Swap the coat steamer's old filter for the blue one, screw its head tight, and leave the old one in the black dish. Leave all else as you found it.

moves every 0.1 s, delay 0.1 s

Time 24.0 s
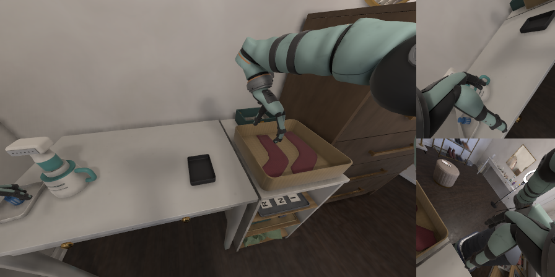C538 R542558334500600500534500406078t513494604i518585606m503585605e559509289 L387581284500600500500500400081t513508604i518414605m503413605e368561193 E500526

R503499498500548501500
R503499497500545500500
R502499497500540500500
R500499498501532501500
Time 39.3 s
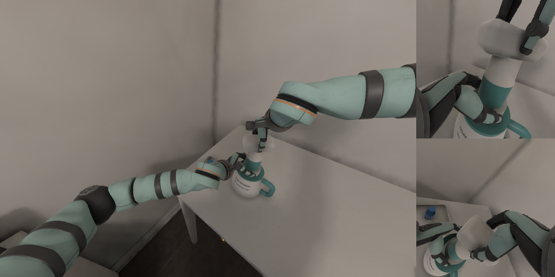C539 R539572336501600500497500600052t512509605i517572605m504573605e597506272 L539600335587550500500500400059t512496605i519425605m504424605e429586291 E500526

R500498499500469501500
R500498499500477500500
R500498499500488500500
R500498499499496501500
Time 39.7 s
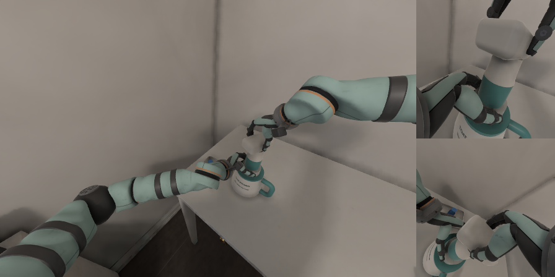C539 R539572336501600501455499589052t512509605i517572605m504573605e606512269 L539600335587550500500500400059t512496605i519424605m504424605e429586291 E500526

hold
hold
R501499499500501500500
hold
Re501507504
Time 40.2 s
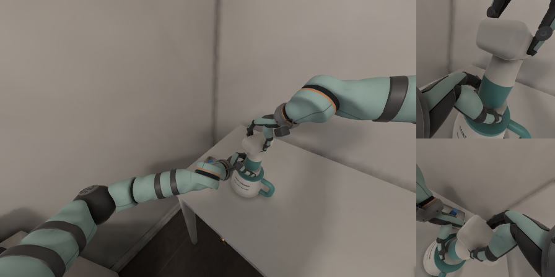C539 R539572336500600500454500589052t512509605i517572605m504573605e606513268 L539600335587550500500500400059t512496605i519424605m504424605e429586291 E500526

R500499499t502533492i500477497m500487498e503511505
R500498499t500510500i500493500m500496500e502508504
R501496499t500499500i500501500m500501500
R500490499t500499500i499501500m500501500
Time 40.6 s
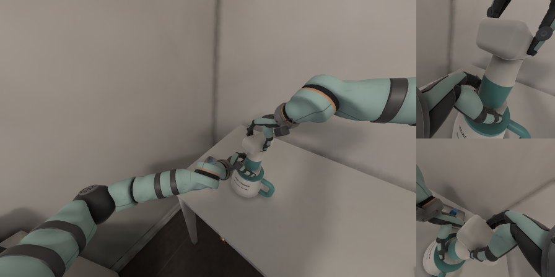C539 R539572336500600500454500589053t512508605i518573605m504573606e608516269 L539600335587550500500500400059t512496605i519425605m503424605e429585292 E500526

R500484498500502500500t500499500i499502500m500502500
R499481498500508500500t500499500i500502500m500502500
R499483498500517500500t500494499i500506500m500506500
R499491499500529500500t500489499i500511500m500511500
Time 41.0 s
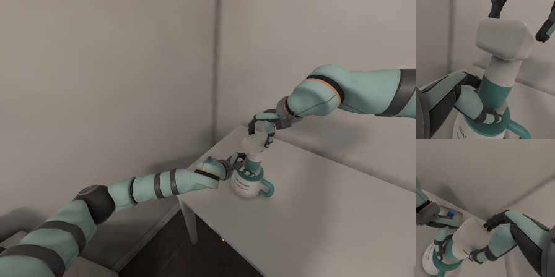C539 R539566336500600500459500591058t512505605i517575605m504576606e607514268 L538600335587550500500500400059t512496605i518424605m503424605e429585291 E500526

R499497499500539500500t501487499m500513500
R499498499500546499500t501491500i501508499
R499498498500551499500i501502499m500503499
R499498498500553499500i501500500m500499499
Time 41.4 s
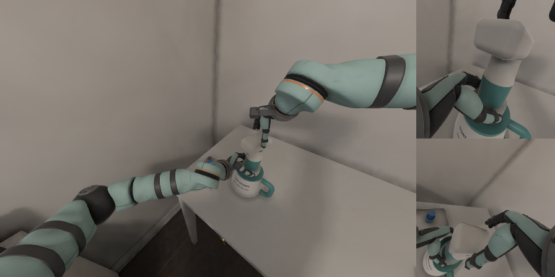C539 R539564336500600500514500599081t513493604i517587605m504588606e598507272 L538601335587550500500500400059t512496605i518424605m503424605e429585291 E500526

R499499499500553499500t500501500i500498500m500497499
R499499499501553499500
R500499498500553499500m500498500
R500499498500553500500
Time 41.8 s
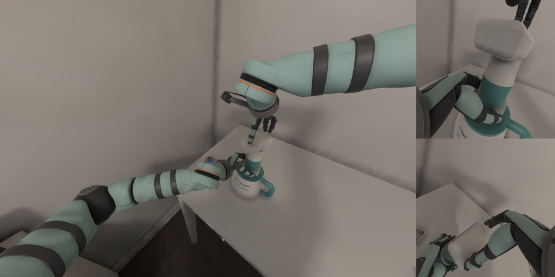C539 R539564336500600500582500557080t513493604i518583606m504586605e579501279 L539601335587550500500500400059t512496605i518424605m503424605e430585291 E500526

R500499498500553500500
R500499498500552499500
R500499498500551499500i500504499
R500499498500552500500
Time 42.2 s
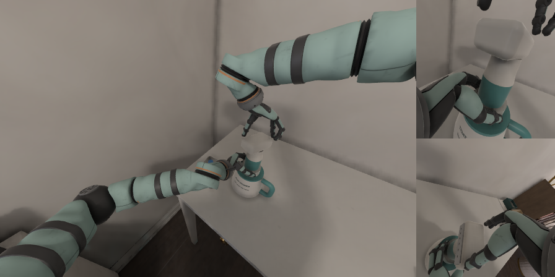C539 R539564336500600500598500479078t513493604i518582606m504585605e562504285 L539601335587550500500500400059t512496605i518424605m503424605e430585291 E500526

R500499498500552500500
R500499498500552500500
R501499498501552500500
R501499498501551500500
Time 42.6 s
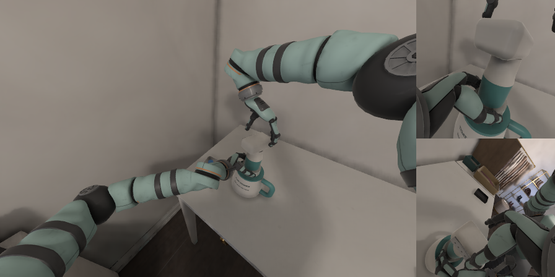C539 R539564336500600500552500414080t513493604i518585605m504585605e556512289 L539601335587550500500500400059t512496605i518424605m503424605e430585291 E500526

R501500497500551500500
R502500496500552500500
R502500496500552501500
R501499497501552501500e554525494
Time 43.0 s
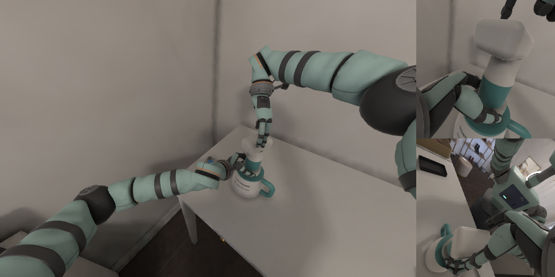C539 R539564336501600500475500403080t513493604i518586605m504585605e570520292 L539601335587550500500500400059t512496605i518424605m503424605e430585291 E500526

R500498497501553501500
R499497497501553501500
R499498498501553501500
R499498499501553501500
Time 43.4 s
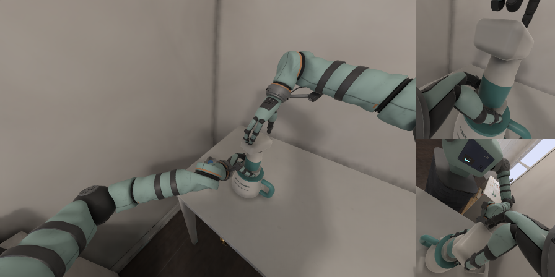C538 R539565336501600499412501452080t513493604i518586605m504585605e593528287 L538601335587550500500500400059t512496605i518424605m503424605e429586291 E500526

R498497498502553501500
R498497498502552501500 Lt506454487i498532495m501517498
R498497498502548501500
R498497498501532501500
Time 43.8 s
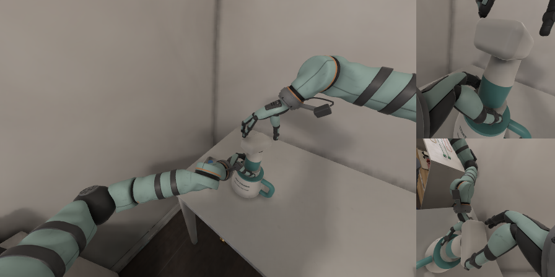C538 R539565336501600499405501531080t513493604i518586605m504585605e608528275 L538601335587550500500500400059t512496605i518424605m503424605e429586291 E500526

R498497498501516501500
R498498499501510500500
R499498499500509500500
R498499498500509500500
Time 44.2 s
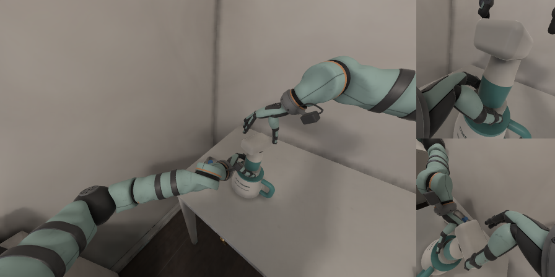C538 R539565336500600500421500562080t513493604i518586605m504585605e611525272 L539601335587550500499500400059t512496605i517424605m503424605e429586291 E500526

R495500497500508499500e501524511
R497499498500508499500e501556521 Le500500501
R501499501501510500500e496566522
R502498501501514500500e488563521
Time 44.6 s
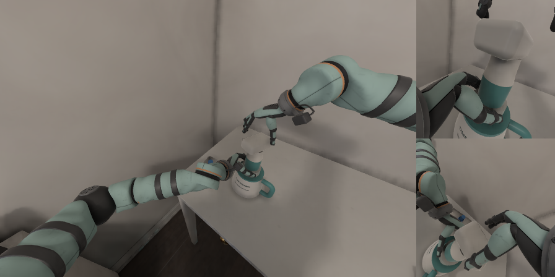C538 R538565336501600500430501572080t513493604i518586605m504585605e611536276 L539601335587550500499500400059t513496605i517424605m503424605e429586292 E500526

R501498499500520500500e478560522
R500499499499520501500e477545517
R499499499500511500500
R499498498500503499500
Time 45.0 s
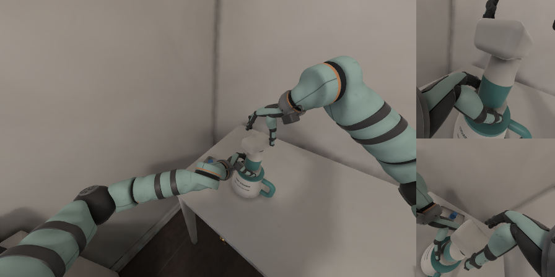C539 R539564336499600500451500587080t513493604i518586605m504585605e604560284 L539600335587550500499500400059t513496605i517424605m503424605e429586291 E500526

R499498498 Lt504453487i500531495
hold
hold
hold
R499499500
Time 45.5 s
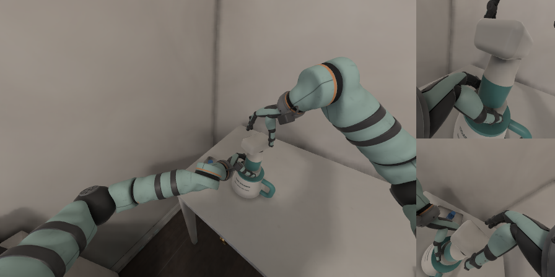C538 R539565336500600500454500589080t513493604i518586605m504585605e603560284 L539601335587550500499500400059t513496605i517424605m504424605e429586291 E500526

R498499500
hold
R499498499
hold
R499499499t500504500m500497500
R500506498t500510500i500494500m500492500
